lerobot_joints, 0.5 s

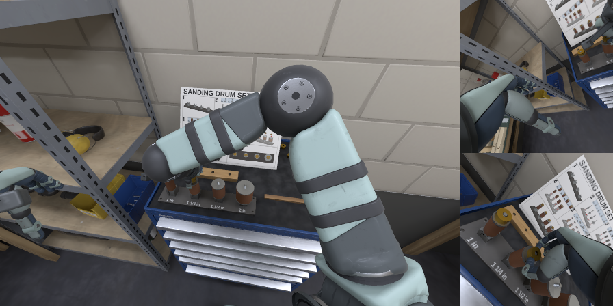R joints 135 1 56 105 70 -7 32, 497 -61 103, -2 0 -100, 89 -46 -2, 12, tips 16 22 91, 15 54 92, 5 38 53, -9 36 47. L joints 169 45 60 126 73 -23 -12, 398 199 272, 1 -1 -100, -100 0 -1, 81, tips 13 10 103, 18 -89 104, 3 -89 105, -11 -90 102. Torso joints 770. Base. Camera 130 -32 549, 67 -29 -68, -39 -92 0
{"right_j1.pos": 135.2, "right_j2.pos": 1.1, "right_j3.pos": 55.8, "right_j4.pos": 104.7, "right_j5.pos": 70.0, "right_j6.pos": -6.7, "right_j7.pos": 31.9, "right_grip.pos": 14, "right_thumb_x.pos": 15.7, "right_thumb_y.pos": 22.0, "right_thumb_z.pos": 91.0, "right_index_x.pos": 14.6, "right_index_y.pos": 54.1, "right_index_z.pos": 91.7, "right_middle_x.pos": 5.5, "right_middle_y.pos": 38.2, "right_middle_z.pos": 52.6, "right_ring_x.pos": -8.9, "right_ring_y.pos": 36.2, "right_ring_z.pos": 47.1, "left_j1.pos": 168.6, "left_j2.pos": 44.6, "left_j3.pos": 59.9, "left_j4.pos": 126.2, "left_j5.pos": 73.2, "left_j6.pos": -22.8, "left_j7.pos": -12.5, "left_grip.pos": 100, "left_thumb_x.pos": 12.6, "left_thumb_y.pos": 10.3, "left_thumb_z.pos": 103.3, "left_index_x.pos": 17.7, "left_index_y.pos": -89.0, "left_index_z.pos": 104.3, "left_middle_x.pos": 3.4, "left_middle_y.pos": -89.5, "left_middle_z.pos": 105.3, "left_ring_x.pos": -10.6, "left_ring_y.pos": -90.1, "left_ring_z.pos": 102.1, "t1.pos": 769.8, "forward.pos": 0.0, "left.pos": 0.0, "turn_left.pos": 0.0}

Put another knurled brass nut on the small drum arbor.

{"right_j1.pos": 136.7, "right_j2.pos": -14.3, "right_j3.pos": 46.7, "right_j4.pos": 90.6, "right_j5.pos": 73.3, "right_j6.pos": -28.2, "right_j7.pos": 52.0, "right_grip.pos": 0, "right_thumb_x.pos": 16.6, "right_thumb_y.pos": 31.9, "right_thumb_z.pos": 86.2, "right_index_x.pos": 16.5, "right_index_y.pos": 43.5, "right_index_z.pos": 86.5, "right_middle_x.pos": 5.5, "right_middle_y.pos": 38.2, "right_middle_z.pos": 52.5, "right_ring_x.pos": -8.9, "right_ring_y.pos": 36.2, "right_ring_z.pos": 47.0, "left_j1.pos": 168.5, "left_j2.pos": 44.5, "left_j3.pos": 60.0, "left_j4.pos": 126.3, "left_j5.pos": 73.2, "left_j6.pos": -22.8, "left_j7.pos": -12.2, "left_grip.pos": 100, "left_thumb_x.pos": 12.6, "left_thumb_y.pos": 10.3, "left_thumb_z.pos": 103.3, "left_index_x.pos": 17.8, "left_index_y.pos": -89.0, "left_index_z.pos": 104.3, "left_middle_x.pos": 3.4, "left_middle_y.pos": -89.5, "left_middle_z.pos": 105.3, "left_ring_x.pos": -10.6, "left_ring_y.pos": -90.1, "left_ring_z.pos": 102.1, "t1.pos": 770.4, "forward.pos": 0.0, "left.pos": 0.0, "turn_left.pos": 0.0}
